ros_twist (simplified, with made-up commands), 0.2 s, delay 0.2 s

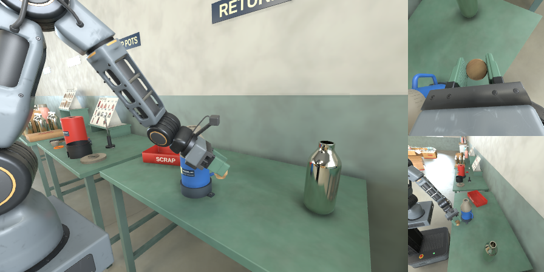R 449 -238 180, 46 -66 -59, -82 -57 0, 38. Camera 21 -468 399, 80 54 -26, 55 -84 -4

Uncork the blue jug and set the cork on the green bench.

twist: {linear: {x: -0.023, y: -0.036, z: -0.210}, angular: {x: 0.00, y: 0.00, z: -0.26}}
gripper: {position: 0.001}
